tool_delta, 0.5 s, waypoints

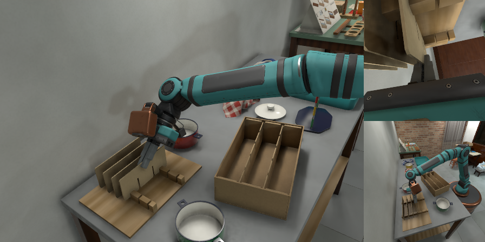R -152 557 652, -47 65 -60, 79 0 -61, 2. Camera 650, -4 54 84, 100 7 0

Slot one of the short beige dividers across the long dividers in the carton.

R443512431502500502498
